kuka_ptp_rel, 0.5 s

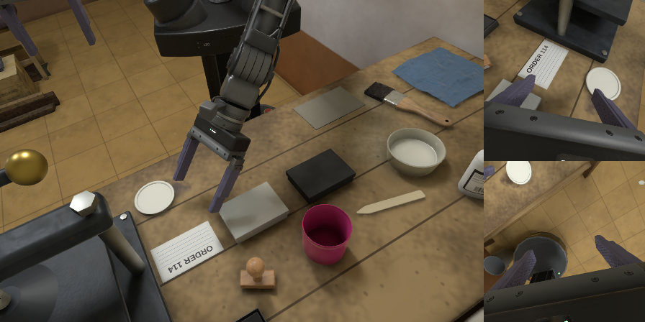R joints -73 10 -92 97 -9 77 -16, 431 -366 280, 0 0 -100, 0 -100 0, 110. L joints -14 65 8 67 5 22 -48, 704 -149 64, 39 -55 -74, -83 -56 -1, 105. Torso joints 537. Camera 1120 -68 601, -66 3 -75, 16 98 -10

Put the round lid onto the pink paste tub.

R: PTP_REL {A1 0.10, A2 0.07, A3 0.13, A4 0.00, A5 0.04, A6 0.00, A7 0.05}
L: PTP_REL {A1 -25.20, A2 4.99, A3 -20.37, A4 4.00, A5 7.61, A6 -13.92, A7 27.23}
